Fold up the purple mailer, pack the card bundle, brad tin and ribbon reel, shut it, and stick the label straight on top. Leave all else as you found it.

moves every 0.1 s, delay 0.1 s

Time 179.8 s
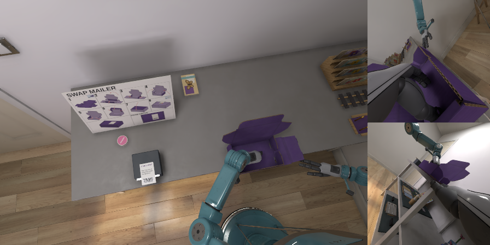C568 R656774290451586518419448528030t555604574i527643597m504654602e725700231 L572748301497597525401502483061t513491624i520415624m504414625e516704226

hold
hold
R498495503
R497489505500500501500
R496483505501499503500e502499496
R496477504501498504500e503499493
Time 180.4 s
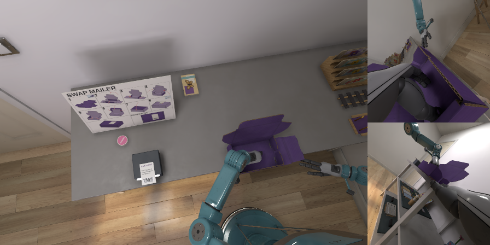C568 R655771291451585518419448528030t555604574i527643597m504654602e726699231 L572748301497597525401502483061t513491624i520415624m504414625e516704226

R495467503499496500500e510486500
R493457504498493494500e517471512
R488452504497491489500e519458526
R482452503497491486500
R476456501497491485500m500502497e506456539
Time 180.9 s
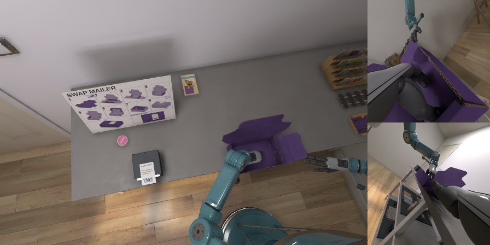C568 R652752292455589511414454521029t555604574i527643597m504652604e732687235 L572748301497597525401502483061t513491624i520415624m504414625e516705226

R471461499496492486500e496478531
R466471497497495488500e489502523
R462481495498499491500
R465490495
R473496497m501501499
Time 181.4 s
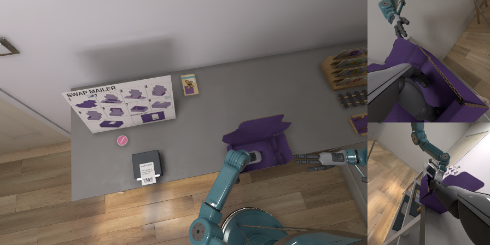C568 R637735290477597503404477512030t555604574i527643597m504653602e730679251 L572748301497597525401502483061t513491624i520415624m504414625e516704226

R495501501500500501500
R517502505500500502500
R537500508500500503500
R545497509501501505500m501500500
R539494509501502506500
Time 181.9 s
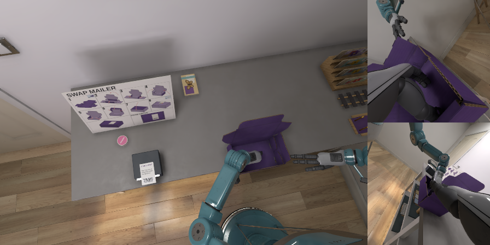C568 R638733291475597503404475513030t555604574i527643597m504654601e731677250 L572748301497597525401502483061t513491624i520415625m504414625e516704226

R526492507501501505500
R513494504m499500501
R504499502500500501500
hold
Rm500500499
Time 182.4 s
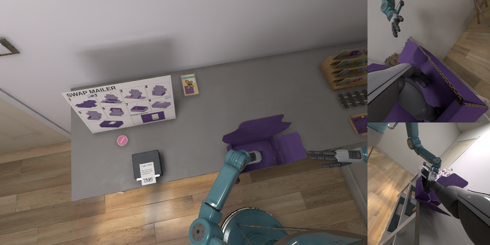C568 R651730293468595505406468514030t555604574i527643597m505655601e736663247 L572748301497597525401502483061t513491624i520415624m504414625e516704226

Rm500500499
Rt510493504i499496505m500500499
Rt523468520i497485515m500490508
Rt515439538i496476521m500474517
Rt481416545i496469521m500460519
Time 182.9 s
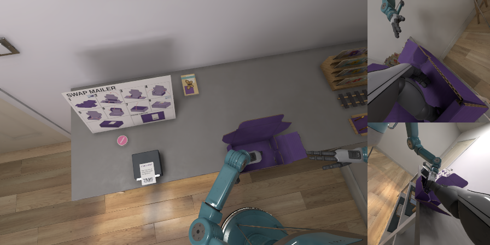C568 R650730293468595505406468514034t566595580i525638603m504650606e736663247 L572748301497597525401502483061t513491624i520415624m504414625e516704226

Rt442414531i497478513m500469512
Ri499486506
Rt469472500m500492501
Rt488488497i500498501
Rt494495498
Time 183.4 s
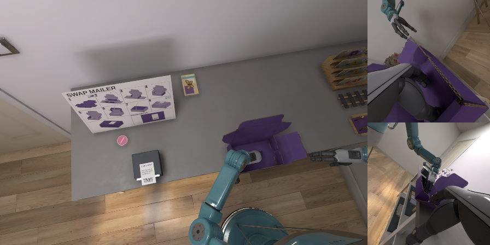C568 R650730293468595505406468514096t524495625i521606624m504610626e736663247 L572748301497597525401502483061t513491624i520415624m504414625e516704226

hold
R499497503500501499500t497507501i500489502m500494500
R497492506499502499500t499513501i500488501m500489499
R494490509499502500500t500516501i500489500m500489500
R491491511500503502500t500512500i500490499m500488500
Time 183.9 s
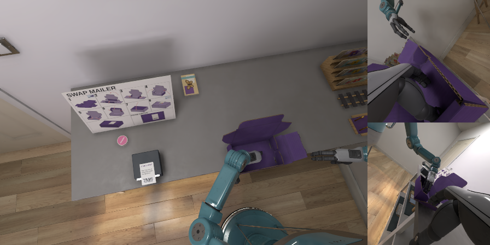C568 R650729294469595505406469515088t515495624i521596626m504601625e736662247 L572748301497597525401502483061t513491624i520415624m504414625e516704226

R490499513501503505500t500512500i500488500m500488500
R489512513502501510500t500513500i500487500m500488500
R487521513502500513500t500513500i500487500m500488500
R486524515502499514500t500510500i500489500m500488500
R488520515502498512500t500502500i500495500m500490500
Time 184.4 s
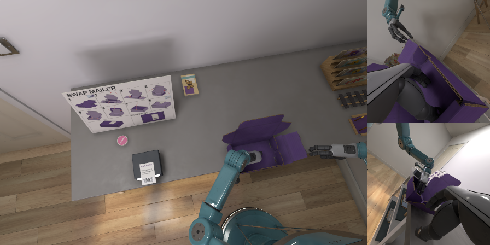C568 R644731300457590508412456517049t515516625i521578625m505582625e733676247 L572748301497597525401502483061t513491624i520415624m504414625e516704226

R491513512502498508500t500502500i500497500m500495500
R490505509501498505500t500503500m500497500
R487499506501498503500t500506499i500495499m500498499
R483494503500497501500t501516497i499489498m500494499
R479490501500495500500t501520495i499487497m500493498
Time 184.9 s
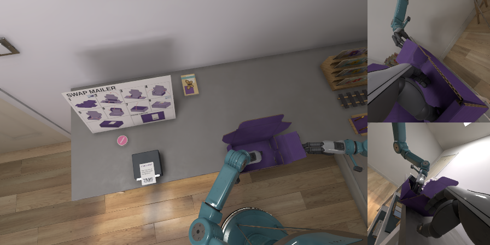C568 R638736305444582509419443513036t515521624i521572625m505572625e725693246 L572748301497597525401502483061t513491624i520415625m504414625e516704226

R476487501500492500500t499496501i500504501m499501501
R475487500500491500500m499505501e487502519
R475488499502491500500m499507502e486502518
R474491498503490501500e484505517
R473494498504490501500m500503501e481508516
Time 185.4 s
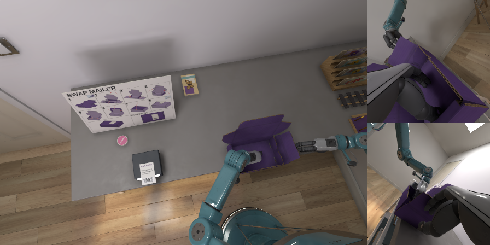C568 R625729305443582502418443500032t515524624i521570625m504571625e719694255 L572748301497597525401502483061t513491624i520415625m504414625e516704226

R472498498505491500500
R472502498506492500500m501501500
R473506497507493501500t501500500
R476510496507495501500m501500500
R482516495507497501500m500499500
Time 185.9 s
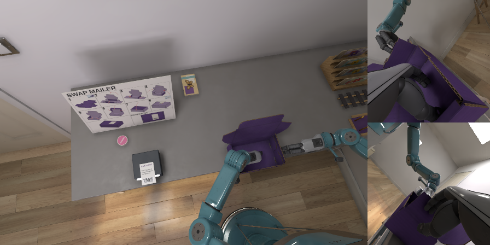C568 R612728304442582501420443483034t514522625i521571625m504573626e708699262 L572748301497597525401502483061t513491624i520415625m504414625e516704226

R487517495507499497500i500503501
R491514496507501491500i501504501
R493509498507503487500
R494507499507504484500
R495507499507505483500i500502500
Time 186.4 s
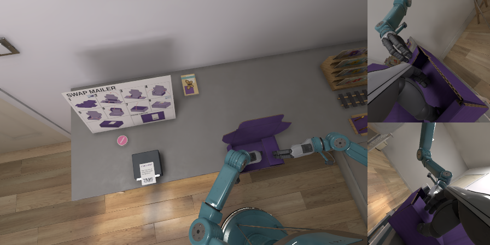C568 R605734302451586511415455473036t515521625i521572626m504572626e705700264 L572748301497597525401502483061t513491624i520415625m504414625e516704226

R495507500506505483500i500501500
R495507500506505484500
R495508501507505484500i500499500
R496509501507505483500t500503499e483498512
R496510501506506483500i500498500
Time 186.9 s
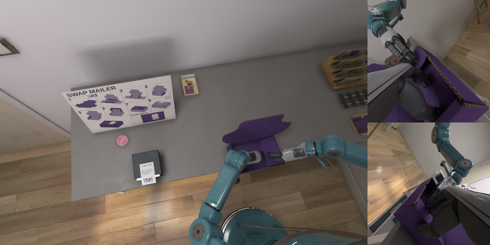C568 R603738301480595526404486478037t515520625i521573626m504572626e701696271 L572748301497597525401502483061t513491624i520415624m504414625e516704226

R496511502505506485500t500504499
R497510502504505487500t501502500m500499500
R498507502502503491500t501506499i500497499m500497499
Rt501510499i500495499m500496499
R500503501t501512498i500494499
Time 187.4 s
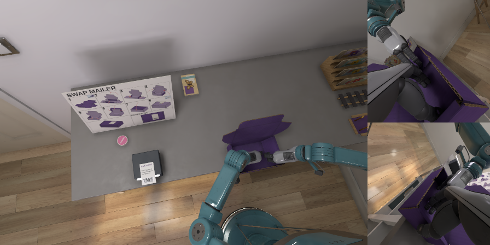C568 R603741302506594534402512486036t515520624i521572625m504571626e692696276 L572748301497597525401502483061t513491624i520415625m504414625e516704226

R500503501500500499500m500498499
Rt501509499i499496500
Rt501505499i499498500m500501500
Rt501504500i500499500
Rt502513498i500494499m500499500
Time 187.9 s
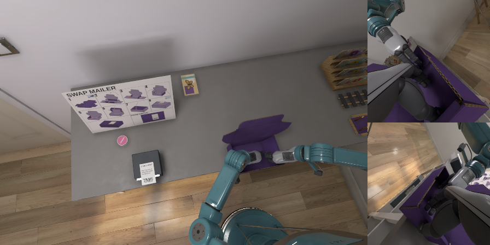C568 R603742302508593535402514487032t515522624i521570625m504568624e692696276 L572748301497597525401502483061t513491624i520415624m504414625e516704226

R500503501t503526493i500486496m500494498
R501503501499500499500t504538485i499478492m500489496
R501504500
R499504499499500500500t504535485i499485495m500492498
R500504499500500499500i500485495
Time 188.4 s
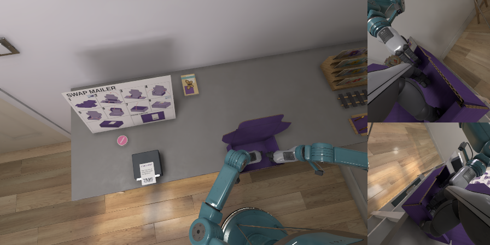C568 R604742303510593535402515488016t515530623i520561623m504560622e692696276 L572748301498597525401502483062t513492624i520416624m504414625e516704226

R501505500
R502506500499500498500
R503507500499500497500m501493498
R503508500
R505508500499500497500
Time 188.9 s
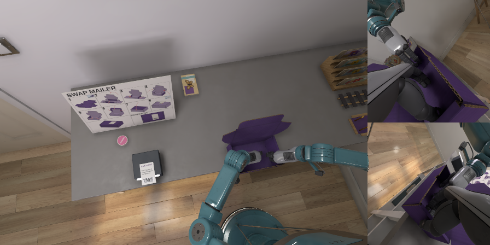C568 R605742303511593536402516488016t515531623i521561624m504561623e692696276 L572748301497597525401502483061t513491624i520415624m504414625e516704226

R506509500
R506510500499501496500
R507511501m500491497
R507511501499500496500
Ri499482493m500492498
hold
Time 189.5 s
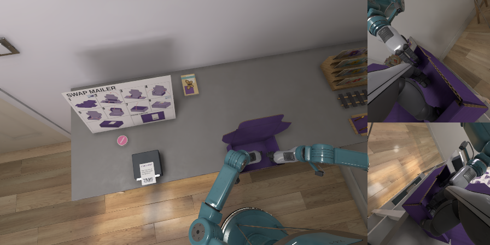C568 R605742303511593536402516488015t515531623i521562624m504562623e692696276 L572748301497597525401502483061t513491624i520415624m504414625e516704226

R507511501
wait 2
L498502499
L498492499
L499483500
L500475501t501501500m500499500
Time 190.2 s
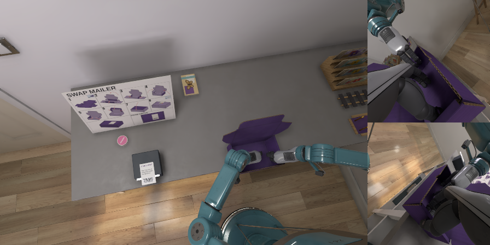C568 R605742303511593536402517488016t514531623i520562624m504562624e693696276 L571747301496597524402500483062t514491624i521414625m504414625e515704226

L499467501500500499500
L498461503499500496500
L495466507499501491500
L493476510500502486500
L491484512500503483500
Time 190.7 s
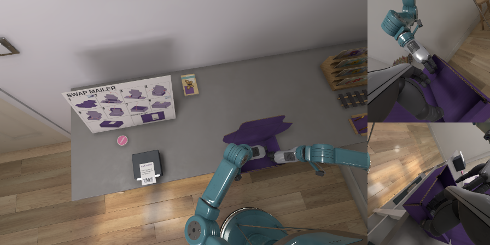C568 R606742303512592536402517488016t514531623i520562624m504562624e693696276 L570728303505597524402509484063t515492624i521414625m504414625e512699229

L491488512500504483500
L493492510500503486500
L495495507500502490500
L498498504500501495500
hold
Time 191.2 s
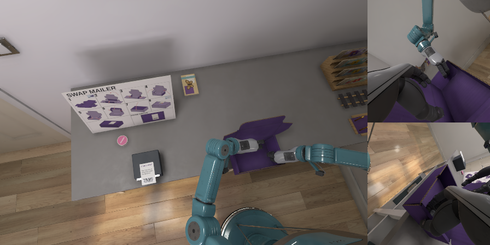C568 R606742303512592536402517488015t514531623i520562624m504562624e693696276 L568722307530593522406534489063t515492624i521414625m504414625e513699230

hold
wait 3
L499503502
hold
hold
hold
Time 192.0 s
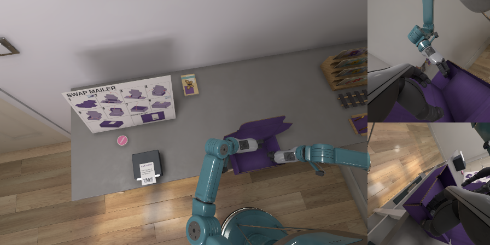C568 R606742303512592536402517488015t514531623i520561624m504562624e693696276 L567723308531592523406534489063t515492624i521414625m504414625e513699230

Lt504498501i501496500
Lt531481499i501484498m500489501
Lt552456487i503465489m500467499
Lt549435468i504455479m500447486
Lt517428455i504462476m500452481
Lt489443462i503478483m501472483
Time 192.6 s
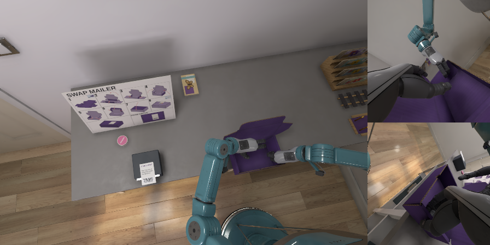C568 R606742303512592536402517488015t514531623i520561624m504562624e693696276 L567723308530592523406534489059t568453613i524380615m504380624e513699230

Lt482468477i502491491m501489491
Lt489489493i500504504m500498498
Lt498504506i498545521m500520512
Lt498517517i495588503m500576515
Lt489527522i495587464m501603477
